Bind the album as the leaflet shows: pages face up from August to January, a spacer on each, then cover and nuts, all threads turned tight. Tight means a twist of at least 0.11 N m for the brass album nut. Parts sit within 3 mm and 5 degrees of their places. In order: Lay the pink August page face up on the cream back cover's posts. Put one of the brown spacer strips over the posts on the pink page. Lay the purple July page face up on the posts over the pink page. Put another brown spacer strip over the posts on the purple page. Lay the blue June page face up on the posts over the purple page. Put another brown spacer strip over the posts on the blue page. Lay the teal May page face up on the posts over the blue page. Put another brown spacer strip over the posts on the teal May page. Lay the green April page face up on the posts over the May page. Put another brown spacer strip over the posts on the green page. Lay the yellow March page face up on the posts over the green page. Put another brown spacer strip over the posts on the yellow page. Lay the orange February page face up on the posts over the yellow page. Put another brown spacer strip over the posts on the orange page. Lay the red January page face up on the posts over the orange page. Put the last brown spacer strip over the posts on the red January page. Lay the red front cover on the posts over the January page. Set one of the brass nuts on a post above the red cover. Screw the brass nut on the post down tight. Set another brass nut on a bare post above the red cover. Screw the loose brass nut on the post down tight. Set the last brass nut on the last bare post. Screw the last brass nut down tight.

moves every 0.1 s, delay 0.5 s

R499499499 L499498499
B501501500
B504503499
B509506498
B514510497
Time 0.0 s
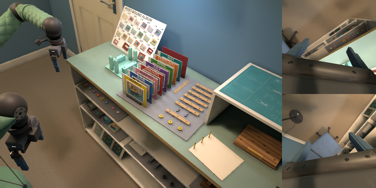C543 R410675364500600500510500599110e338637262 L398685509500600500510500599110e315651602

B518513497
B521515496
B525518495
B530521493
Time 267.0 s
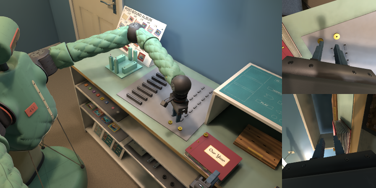C543 R580722369575499567507599493026e426672299 L546721446501600500473501596031e493662560

hold
L499503501
L499509501
L499518501
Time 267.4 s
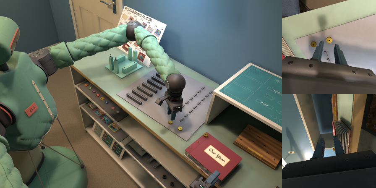C543 R580722369575499567507599493026e426672299 L541722449500600500471500596031e491662566

L499522501
L499520501
L499513501
L499507501
L499503501
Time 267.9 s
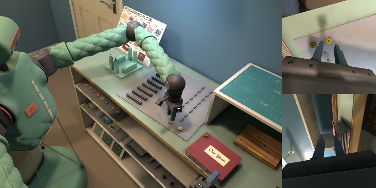C543 R580722369575499567507599493026e426672299 L541724449500600500471500596031e491663566

L500501501
L500501501
hold
hold
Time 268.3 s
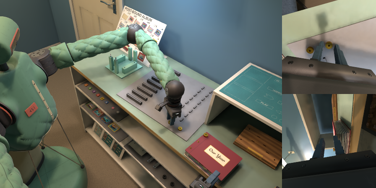C543 R580722369575499567507599493026e426672299 L541733449500600500471500596031e492667566

L499498501500500500469
hold
L499499501
hold
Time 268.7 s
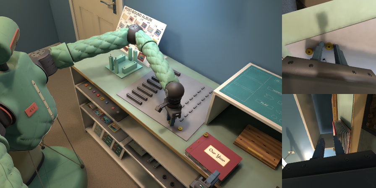C543 R580722369575499567507599493026e426672299 L542734449500600500471500596031e492668566

hold
hold
hold
hold
L499492501
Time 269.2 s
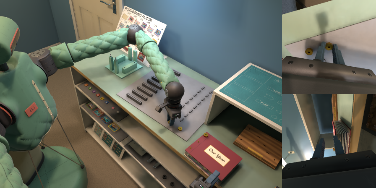C543 R580722369575499567507599493026e426672299 L541734449500600500471500596020e492668566

L500484499
L506474492500497500500e504490484
L513470483500495500500
L523476471500491500500
L531487462500488499500
L535494458500487499500
L535493457500487499500
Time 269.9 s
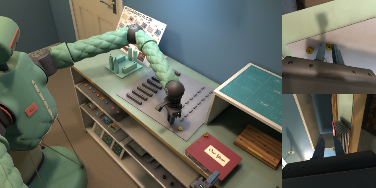C543 R580722369575499567507599493026e426672299 L542732449500600500471500596020e492667566

L535493457500487499500
L534493458500487499500e508505433
L533496460500487499500e505506432
L530498464500489499500
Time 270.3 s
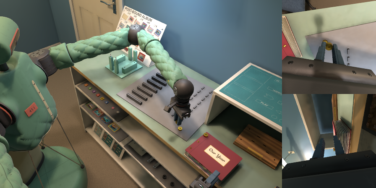C543 R580722369575499567507599493026e426672299 L550723438500600500460500592020e495663552

L522501474500491499500
L514502484499494498500
L506501494
L501499500
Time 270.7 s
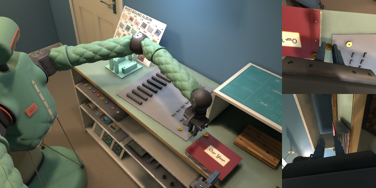C543 R580722369575499567507599493026e426672299 L565721419499600500443499582020e499663528

L499498502500500500500
L499499501
hold
hold
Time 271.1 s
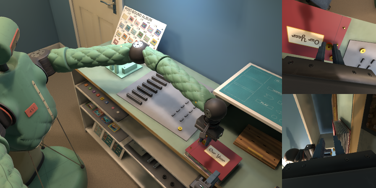C543 R580722369574499567507599493026e426672299 L575721407500600500433500574020e499664510

hold
L495498505
L492499509
L490500512
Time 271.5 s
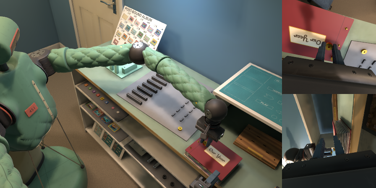C543 R580722369575499567507599493026e426672299 L575721407500600500433500574020e499664509

L488500512
L489500511
L491500510
L494500506
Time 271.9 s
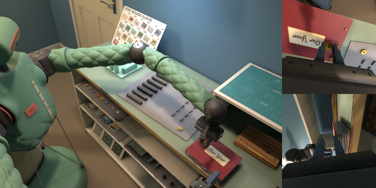C543 R580722369574499567507599493026e426671299 L574722407501600500433500574020e499664510

L497500503
R499498501 L499501501
L499502501
L499502501
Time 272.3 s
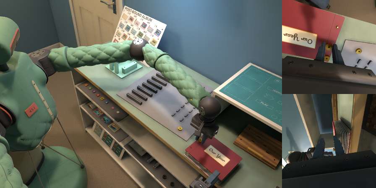C543 R580722369575499567507599493026e426672299 L570722412501600500433500574020e499663518

L499502502
L499502501
L499501501
L499501501
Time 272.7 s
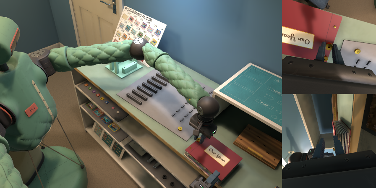C543 R580722369575499567507599493026e426672299 L570723413500600500433500574020e499664520

hold
hold
L499500501500508500500
L499499501500517500500
L499499501500530500500
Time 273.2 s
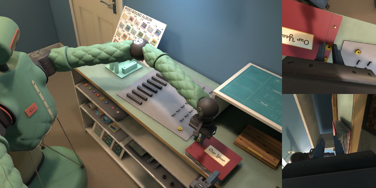C543 R580721369574499567507599493026e426671299 L569724413500600500433500574020e499664520

L500499501500540500500
L500499501500545500500
L500499501500546500500
L500499501500547500500e501510491
L500499501500547500500
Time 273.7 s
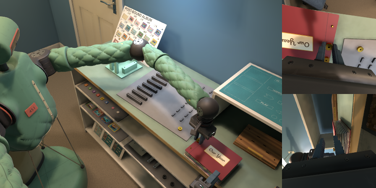C543 R580722369574499567507599493026e426672299 L569724413500600500445500584020e499665520

L500499501500546500500
L500499500500543500511
L499499500500528500500
hold
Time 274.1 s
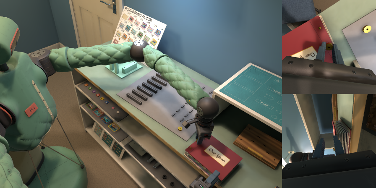C543 R580722369575499567507599493026e426672299 L570724413500600500507500600020e500667520

L499499501500502500500
L499498501500497500500
L499498501500478500500
L499498501500458500500e500501489
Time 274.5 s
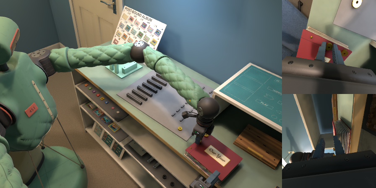C543 R580722369575499567507599493026e426672299 L570724413500600500563500577021e500669520

L499498502499446500500
L499498501499445499500
L499499502500444500500
L499498501500444500500e500499488
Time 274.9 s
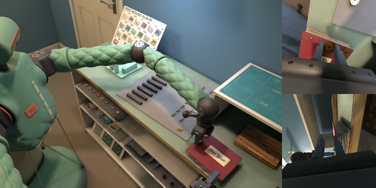C543 R580722369575499567507599493026e426672299 L570725413500600500563500578030e500669520

L499498501500446500500
L499497501500445500500
L499499501500445500500
L499498501500445500500
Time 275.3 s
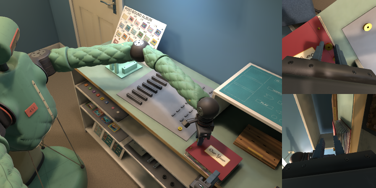C543 R580722369575499567507599493026e426671299 L570725413500600500492500600030e500667520

L499499501500445500500
L499498501500444499500e499497489
L499498501500445499500
L499497501500445500500
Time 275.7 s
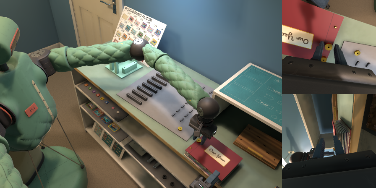C543 R580722369574499567507599493026e426671299 L570724413500600500423500563030e499664519

L499499502500445500500
L499499502500444500500
L499498501500445500500
L499498501500446499500e499497488
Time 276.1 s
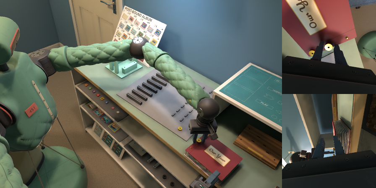C543 R580722369574499567507599493026e426672299 L570725413500600500401500489030e499662519

L499498501500444499500
L499498501500445500500
L499498501500445500500
L499498501500444500500
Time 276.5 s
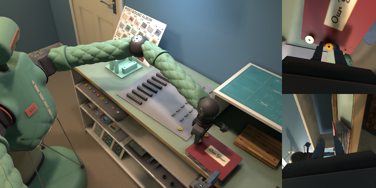C543 R580722369574499567507599493026e426672299 L570725413499600500438500421030e498659518

L499498501500444500500e499498486
L499498501500445500500
L499498501500444500500
L499499501500445500500
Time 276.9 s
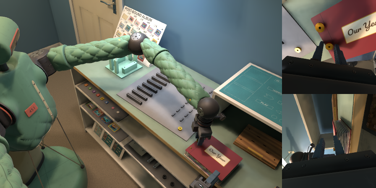C543 R580721369575499567507599493026e426671299 L570725413500600500514500401030e497655517

L499499501500444500500
L499498501500449500500e498497485
L499497501500468500500
L499498501500488500500
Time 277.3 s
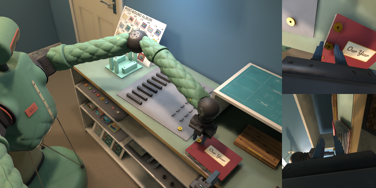C543 R580722369574499567507599493026e426672299 L570724413500600500581500441030e496651516

hold
L499499502500500500470
hold
hold
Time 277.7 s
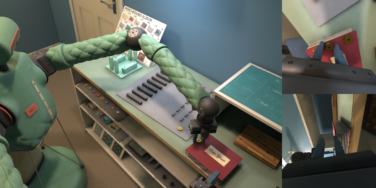C543 R580722369574499567507599493026e426672299 L570725413500600500599500512030e495646514

L499498501
hold
hold
L499498501500522500500
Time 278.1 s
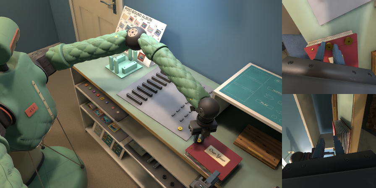C543 R580722369574499567507599493026e426672299 L570725413500600500599500517020e494645514

L499498501500544500500
L499498501499554500500
L499498501499554500500
L499498501499555500500
L499498501499554500500
L499498501500555500500e504517493
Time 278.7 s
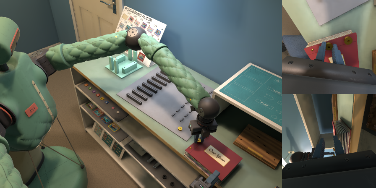C543 R580722369574499567507599493026e426672299 L570725413499600500600501506019e494646514

L499498501500555500500
L499498501499555500500
L499498502499554500500
L499498502500555500500
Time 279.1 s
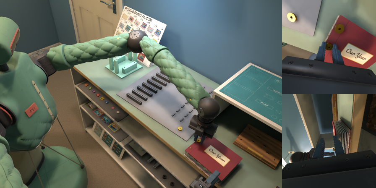C543 R580722369575499567507599493026e426672299 L570725413500600500575500434019e496651516

L499498501500554500500
L499498501500555500500e503515491
L499498501500554500500
L499498501500554501500
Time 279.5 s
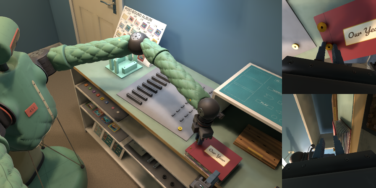C543 R580722369574499567507599493026e426671299 L570725413500600500506500400019e497655517

L499498501500554501500
L499498501500555500500
L499498501499555500500e503513491
L499498501499554501500
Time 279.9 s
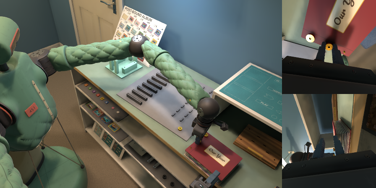C543 R580722369574499567507599493026e426671299 L570725413500600500432500427019e498659518

L499498501500554500500
L499498501500554500500
L499498501500555501500
L499498501500555500500
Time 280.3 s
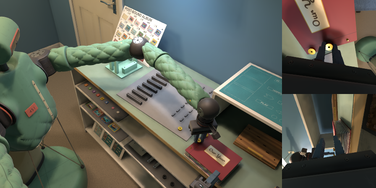C543 R580722369574499567507599493026e426671299 L570725413500600501400500496019e499662519

L499498501500554500500e502510489
L499498501500555500500
L499498501500555500500
L499499501500555500500
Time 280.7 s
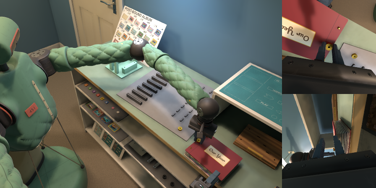C543 R580722369575499567507599493026e426672299 L570725413500600500427500568019e499665520

L499499501500552500511
L499499501500533500500
L499499501500513500500
L499498501500502500500
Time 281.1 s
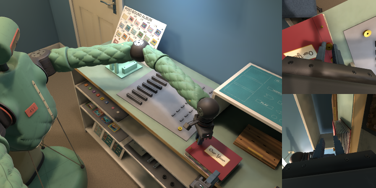C543 R580722369574499567507599493026e426672299 L570725413500600500496500600019e500667520

L499498501500497500500
L499498501500478500500
L499498501500457500500e500500489
L499498501500447500500
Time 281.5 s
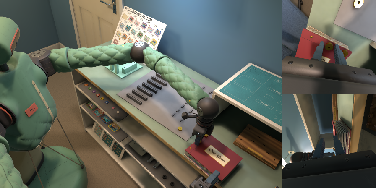C543 R580722369575499567507599493026e426672299 L570725413500600500560500580030e500669520

L499498501500445500500
L499499502500445500500
L499498501500444500500
L499498501500444500500e499498489
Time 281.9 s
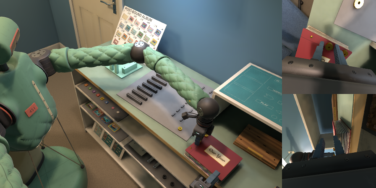C543 R580722369575499567507599493026e426672299 L570725413500600500551500586030e500669520

L499498501500444500500
L499498502500444499500
L498499501500445499500
L499499501500444500500
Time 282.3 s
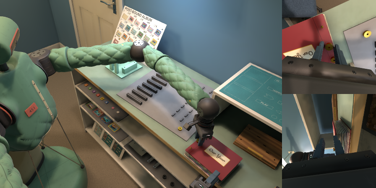C543 R580722369574499567507599493026e426671299 L570725413500600501476499597030e500667520

L499498501500444500500
L499498501500445500500
L499498501500446499500e500499488
L499498502500445500500
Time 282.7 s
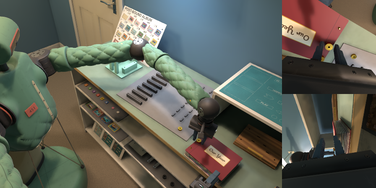C543 R580722369575499567507599493026e426672299 L570725413500600501413500550030e499664519

L499497501500445500500
L499498501500445500500
L499498501500444499500e500498487
L499499501500445499500
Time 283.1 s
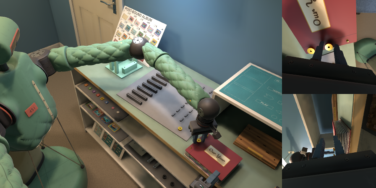C543 R580722369574499567507599493026e426672299 L570725413499600500404500472030e499662519

L499498501500445500500
L499498501500444500500
L499498501500444500500e499497486
L499499501500444500500
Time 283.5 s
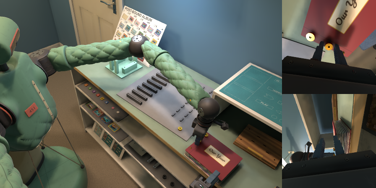C543 R580722369575499567507599493026e426672299 L570725413499600500453500412030e498659518

L499498501500445500500
L499498502500444500500
L499498501500445500500
L499498501500445500500
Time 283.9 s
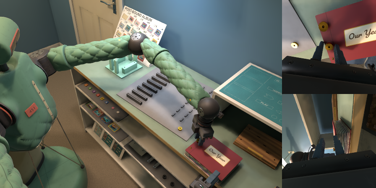C543 R580722369575499567507599493026e426672299 L570725413500600500531500405030e497655517

L499498501500448500500
L499498501500467500500
L499499501500487500500
hold
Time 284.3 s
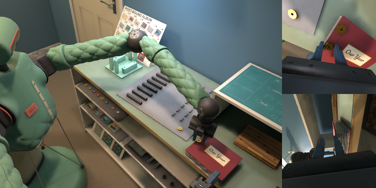C543 R580722369574499567507599493026e426672299 L570725413500600500590500456030e496650516

L499498501500500500470
L499498501
hold
hold
